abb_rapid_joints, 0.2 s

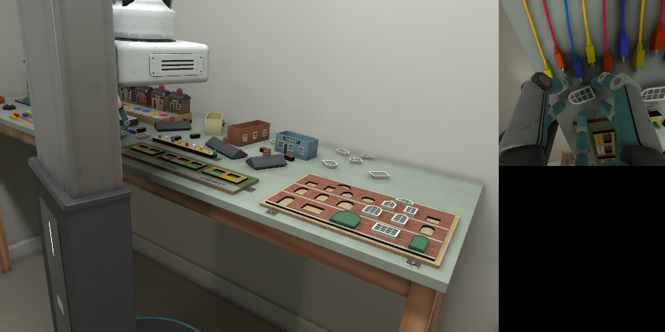R joints -84 43 129 -1 7 134, 97 362 877, 0 0 -100, 65 -76 0, 58, tips 0 -37 147, 35 -12 147, 22 30 147, -22 30 147, -35 -11 147. Torso joints 829. Base. Camera -316 -819 1244, 61 71 -35, 77 -63 6
MoveAbsJ [-84.1,43.5,129.1,-1.0,7.3,134.3], vmax, fine, tool0;
g_MoveTo 58.1;
Set_thumb [0.0,-36.8,147.0];
Set_index [35.5,-11.6,146.9];
Set_middle [21.9,30.2,146.9];
Set_ring [-21.7,30.1,146.9];
Set_little [-35.3,-11.3,146.8];
Set_torso [829.2];
Set_base [0.0,0.0,0.0];

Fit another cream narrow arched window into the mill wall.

MoveAbsJ [-84.0,44.8,128.4,-1.1,6.6,134.3], vmax, fine, tool0;
g_MoveTo 54.7;
Set_thumb [0.0,-33.8,147.0];
Set_index [33.4,-10.6,146.9];
Set_middle [20.9,28.2,146.9];
Set_ring [-20.7,28.1,146.9];
Set_little [-33.3,-10.3,146.9];
Set_base [0.1,-0.1,0.0];
